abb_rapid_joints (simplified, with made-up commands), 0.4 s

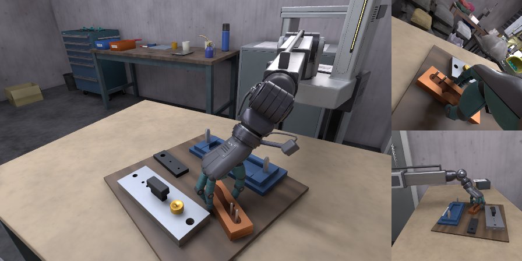R joints -22 89 221 -27 -63 49, 811 235 37, 0 0 -100, 94 -35 0, 50, tips 15 14 122, 24 79 123, 6 79 123, -9 31 78, -18 32 70. Torso joints 687. Base. Camera 1094 479 407, -58 -66 -48, -74 67 -3
MoveAbsJ [-21.7,89.1,221.3,-27.2,-62.6,49.3], v10, fine, tool0;
g_MoveTo 49.9;
Set_thumb [15.4,14.1,122.3];
Set_index [23.6,79.4,123.1];
Set_middle [6.5,78.7,122.9];
Set_ring [-8.7,31.5,78.1];
Set_little [-18.1,32.0,69.9];
Set_torso [686.9];
Set_base [0.0,0.0,0.0];

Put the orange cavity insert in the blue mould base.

g_MoveTo 30.4;
Set_thumb [16.0,32.1,118.9];
Set_index [22.7,68.6,122.7];
Set_middle [6.0,68.1,121.0];
Set_ring [-8.7,30.4,75.1];
Set_little [-17.1,31.5,67.9];
